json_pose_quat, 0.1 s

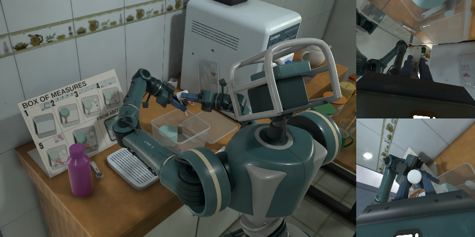R 505 -17 244, 78 61 -15, 36 -62 -70, 33. L 513 -16 192, -44 -70 -56, 85 -53 -1, 19. Base. Camera -430 598 956, 68 -43 -59, -49 -87 6
{"right": {"position": [0.505, -0.017, 0.244], "rotation": [0.432, -0.757, 0.043, -0.489], "gripper": 0.033}, "left": {"position": [0.513, -0.016, 0.192], "rotation": [0.225, 0.771, 0.430, -0.411], "gripper": 0.019}, "base": [0.000, 0.000, 0.000]}

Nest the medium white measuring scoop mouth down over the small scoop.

{"right": {"position": [0.504, -0.016, 0.245], "rotation": [0.433, -0.756, 0.043, -0.489], "gripper": 0.024}, "left": {"position": [0.514, -0.016, 0.191], "rotation": [0.224, 0.771, 0.431, -0.411], "gripper": 0.034}}
